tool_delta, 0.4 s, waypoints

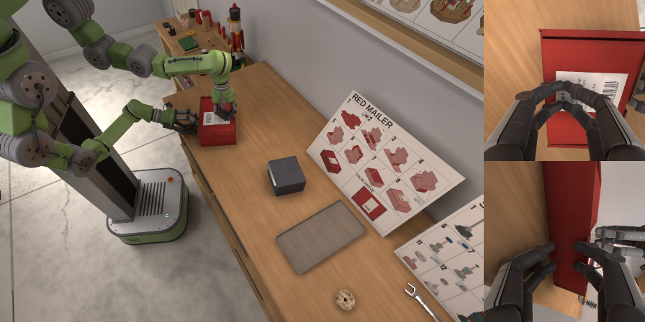R -236 828 770, 91 40 4, 40 -91 2, 28, tips 19 -22 146, 18 22 146, -18 21 146, -18 -22 147. L -95 781 775, 2 100 0, -100 2 -5, 0, tips 18 4 146, 18 -8 146, -18 -8 146, -18 3 146. Base. Camera 870, -3 82 57, 100 4 0

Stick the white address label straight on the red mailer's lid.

R500500501501500500501t500501499i500501500m500501500r500500500 L499537506498499500501t500495498i500509497m500508497r500493498 B500501500
